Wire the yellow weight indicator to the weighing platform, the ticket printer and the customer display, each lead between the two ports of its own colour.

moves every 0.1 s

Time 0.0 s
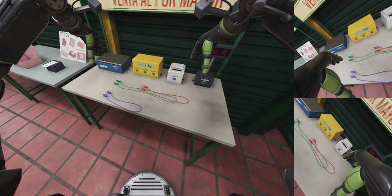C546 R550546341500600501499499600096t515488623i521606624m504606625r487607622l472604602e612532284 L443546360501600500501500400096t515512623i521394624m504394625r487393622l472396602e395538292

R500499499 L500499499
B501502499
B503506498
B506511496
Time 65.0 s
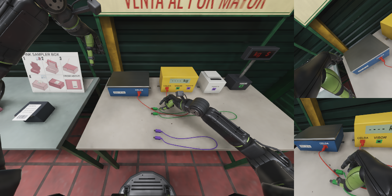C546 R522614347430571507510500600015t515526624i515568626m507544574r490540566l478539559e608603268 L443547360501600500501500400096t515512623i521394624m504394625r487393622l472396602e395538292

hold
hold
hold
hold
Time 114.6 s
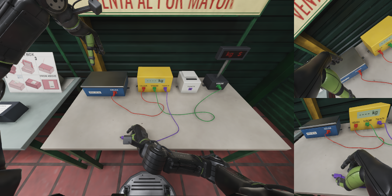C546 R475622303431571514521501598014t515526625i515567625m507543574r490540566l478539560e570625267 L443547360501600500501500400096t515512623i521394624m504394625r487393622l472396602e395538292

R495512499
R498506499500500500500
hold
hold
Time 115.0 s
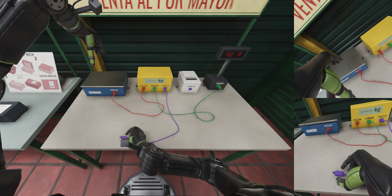C546 R473626303431571514521501598014t515526625i515567625m507543574r490540566l478539560e570625266 L443547360501600500501500400096t515512623i521394624m504394625r487393622l472396602e395538292

hold
R498502503
R495505505501500500500
R495510505e500499502
R496513503e503500500
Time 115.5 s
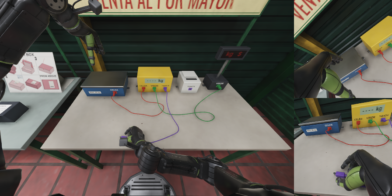C546 R471629305431571514520500598014t515526625i515567625m507543574r490540566l478539560e569625266 L443547360501600500501500400096t515512623i521394624m504394625r487393622l472396602e395538292

R499512502
R501508499
R501504499
hold
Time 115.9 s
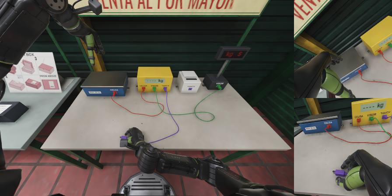C546 R470632305431571514521500598014t516526625i515567625m507543574r490540566l478539560e570626265 L443547360501600500501500400096t515512623i521394624m504394625r487393622l472396602e395538292

hold
Ri499500500
R500500499t499506499i500496500
R501498499
R501496499i500496500
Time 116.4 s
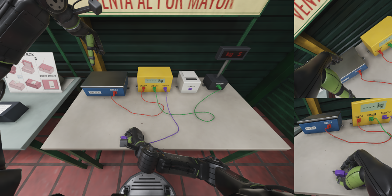C546 R471632305431571514521500598008t515531624i516564625m507543574r490540566l478539560e570626265 L443547360501600500501500400096t515512623i521394624m504394625r487393622l472396602e395538292

Rt500504500i500496500
R500497499i500496500
Rt500503500i500495500
Rt500504500i501495500
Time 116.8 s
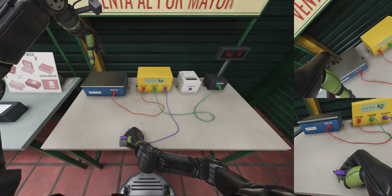C546 R470632305431571514521500598003t515534624i516560626m507543574r490540566l478539560e570626266 L443547360501600500501500400096t515512623i521394624m504394625r487393622l472396602e395538292

Ri501495500
R501498499t500503499i500496499m500500499r500500499l500500499
R501494499t501508497i501492497m500500497r500500498l501501498
R502490500t501512496i502489495r500500497l501500497
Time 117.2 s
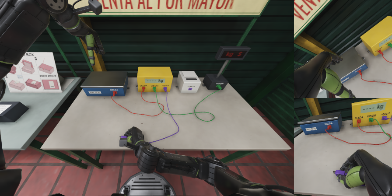C546 R470630305431571514520500598001t515535624i516558625m507543573r490540565l479539559e569626266 L443547360501600500501500400096t515512623i521394624m504394625r487393622l472396602e395538292

R505484502499501502500m500500497r500500497l501501497
R511480506497503504500t501512496i502489496m500500497r500500497e504496507
R523481513494506507500m500500497r500500497l501500497
R535485521491509510500m500500497r500500497l500500498
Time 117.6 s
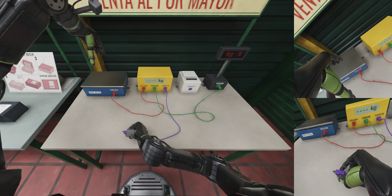C546 R475623308428568514525506597001t515535624i516558625m507543570r490540562l479540556e572624268 L443547360501600500501500400096t515512623i521394624m504394625r487393622l472396602e395538292

R547491527488512513500
R553495531486515516500i501488496m500500497r500500497l500500498e543490487
R556497533486516517500e544487487
R556498533486516517500m500500497r500501498l500501498e540485486
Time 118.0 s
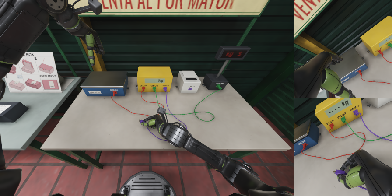C546 R499620323416551519541535584000t515535624i516558625m507544566r491540558l479540553e589620263 L443546360501600500501500400096t515512623i521394624m504394625r487393622l472396602e395538292

R556498533485516516500e536484486
R556498533485516516500m500501498r499501499l500501499e531483488
R555498533485516517500e527484490
R555498533485517517500e524484492
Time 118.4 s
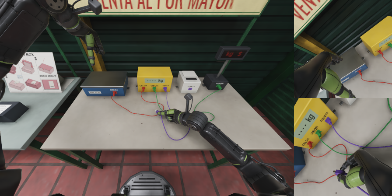C546 R522619339411535530546563563001t515535624i516558625m507545564r490541557l478541552e603613257 L443547360501600500501500400096t515512623i521394624m504394625r487393622l472396602e395538292

R556497533485517517500m500501499r500502499l500501499e519485495
R556497533485516517500
R555497532485516517500
R554497532485516516500
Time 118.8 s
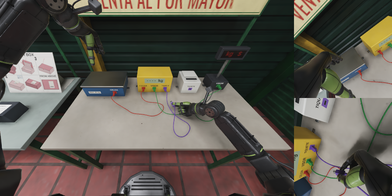C546 R546617354413520545538585535002t515536624i516558625m507545563r490542556l478542551e610607256 L443546360501600500501500400096t515512623i521394624m504394625r487393622l472396602e394538292

R554497532485516516500
R553497532485516516500
R552496532486516516500
R550497532486516516500
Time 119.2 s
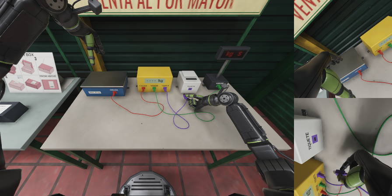C546 R570616369421511561520598508002t515536624i516558625m507545563r490542556l478542551e610604262 L443546360501600500501500400096t515512623i521394624m504394625r487393622l472396602e394538292

R544500531488514514500
R535505530490511511500
R523510526493507507500
R512512522496504503500
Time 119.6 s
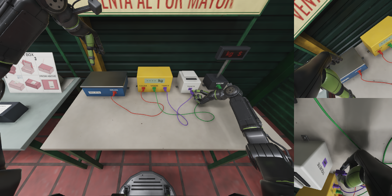C546 R583619381428508569505600493002t515536624i516558625m507545563r490542556l478542551e606601273 L443546360501600500501500400096t515512623i521394624m504394625r487393622l472396602e394538292

R504511515
R501507508500501500500
R499503503
hold
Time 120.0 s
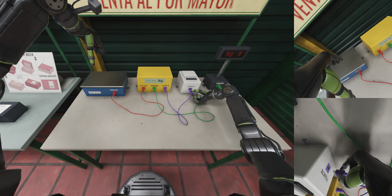C546 R584622385429508570504600493002t515536624i516558625m507545563r490542556l478542551e603600277 L443546360501600500501500400096t515512623i521394624m504394625r487393622l472396602e394538292

hold
hold
R504502502500500503500
R506504506501500505500
R505503507501500505500
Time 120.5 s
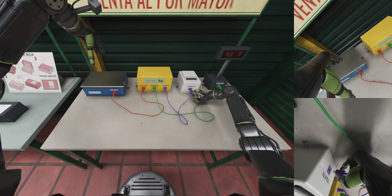C546 R585622386429507570502600492002t515536624i516558625m507545563r490542556l478542551e602599279 L443546360501600500501500400096t515512623i521394624m504394625r487393622l472396602e394538292

R503501507501500504500
hold
hold
R499499499
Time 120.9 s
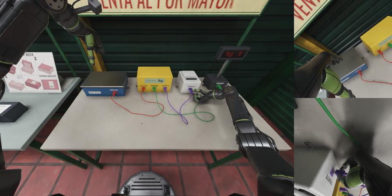C546 R586623389429502570497600494002t515536624i516558625m507545563r490542556l478542551e600598282 L443546360501600500501500400096t515512623i521394624m504394625r487393622l472396602e394538292

hold
hold
R499499500500500499500
R499499501
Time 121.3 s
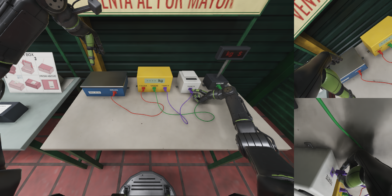C546 R586624389429503570498600494002t515536624i516558625m507545563r490542556l478542551e600598282 L443546360501600500501500400096t515512623i521394624m504394625r487393622l472396602e394538292

R499498503500500499500
R499498504
hold
hold
hold
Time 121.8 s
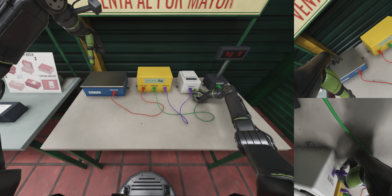C546 R586623390429504570499600493001t515536624i516558625m507545563r490542556l478542551e599597284 L443546360501600500501500400096t515512623i521394624m504394625r487393622l472396602e394538292

R499499496
R499499492
R500499493
hold
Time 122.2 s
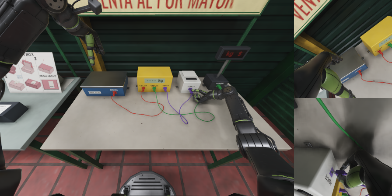C546 R586624388429504570499600493002t515536624i516558625m507545563r490542556l478542551e600599281 L443546360501600500501500400096t515512623i521394624m504394625r487393622l472396602e394538292

hold
hold
hold
R499498500498500500500
R500497501497500500500
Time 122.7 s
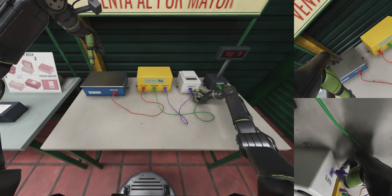C546 R586623389429505570499600492002t515536624i516558625m507545563r490542556l478542551e600598282 L443546360501600500501500400096t515512623i521394624m504394625r487393622l472396602e394538292

R500497504t503511497
R500498506
R499498504
hold
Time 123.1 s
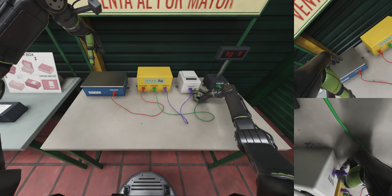C546 R586623390429506570499600491002t515535624i516558625m507545563r490542556l478542551e599596285 L443546360501600500501500400096t515512623i521394624m504394625r487393622l472396602e394538292

hold
hold
R499498502500502499500t503517494i503483494
R498496503500503498500t503520492i503480492
R498496504t504520492i504480492
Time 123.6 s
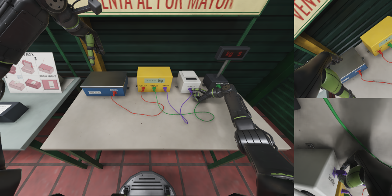C546 R586623391430507571500600490000t515536624i516558625m507545563r490542556l478542551e599596285 L443546360501600500501500400096t515512623i521394624m504394625r487393622l472396602e394538292

R498496505501501499500
R497495505
R497494506t504518494i501478491
hold
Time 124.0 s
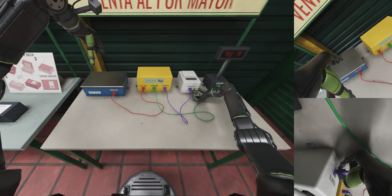C545 R586623392430508571501599490000t515539623i523559626m507545563r490542556l478542551e599596285 L443546360501600500501500400096t515512623i521394624m504394625r487393622l472396602e394538292

Rt505516494i497477489
Ri492474487
Rt504513495i494483492
Ri499481492
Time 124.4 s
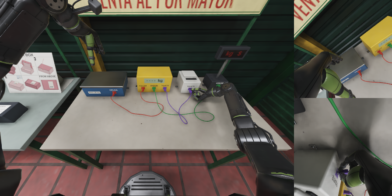C546 R586623392431508572501600490000t512543622i524555625m507545563r490542556l478542551e598595285 L443547360501600500501500400096t515512623i521394624m504394625r487393622l472396602e394538292

hold
Rt504512495
hold
hold
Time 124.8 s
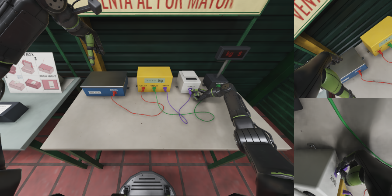C546 R586623392431508572501600490000t511549619i527551624m507545563r490542556l478542551e598596285 L443546360501600500501500400096t515512623i521394624m504394625r487393622l472396602e394538292

R497494502501500500500
Rt507508497
R498497500
hold
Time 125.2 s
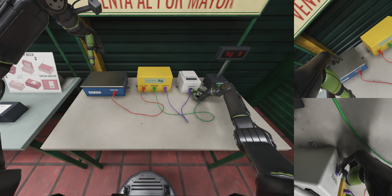C546 R585622393431508572501600490000t507553617i524545622m507546563r490542556l478542551e598596286 L443546360501600500501500400096t515512623i521394624m504394625r487393622l472396602e394538292

Rt509504499i495491495
hold
hold
Rt504488507i497511506m499498511r500498510l501497509
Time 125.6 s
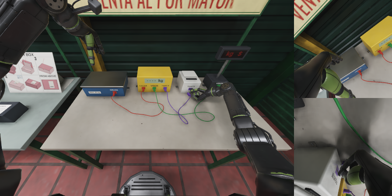C546 R585622393431507572501600491000t510554618i520541620m507545563r490542556l478542551e598596285 L443546360501600500501500400096t515512623i521394624m504394625r487393622l472396602e394538292

Ri497511506
Rt505489506m500499506r500499505l500499505
R500498497t505476504i497523503m500500502r500500502l500500502
R500497494m500500502r500500501
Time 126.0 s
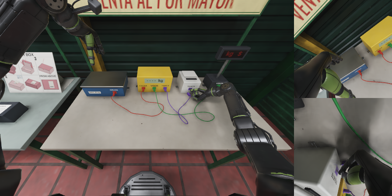C546 R585622392431507572501600491000t509542622i517552624m506544572r490540565l479539559e599596285 L443546360501600500501500400096t515512623i521394624m504394625r487393622l472396602e394538292

R500495490500500499500t505478503
R499492487501500498500t503491501
R499491485502498494500i499502500
R498492487502497488500e513499487
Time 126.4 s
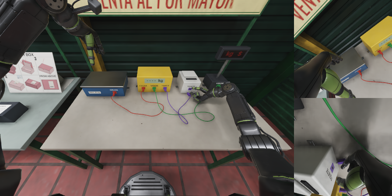C546 R585619387431511571508599492014t514526624i515567626m506544574r490540566l479539560e602598280 L443546360501600500501500400096t515512623i521394624m504394625r487393622l472396602e394538292

R497495491503496481500t501500500
R496497495504495475500
R496497498505495472500
R495497499505495471500
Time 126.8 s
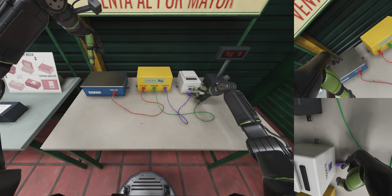C546 R584619385434532568544590500014t515526624i515567626m506544574r490540566l479539560e607596277 L443546360501600500501500400096t515512623i521394624m504394625r487393622l472396602e394538292

R495498499505494471500
R495499499504494470500
R494499498504495471500
R494498498505495471500
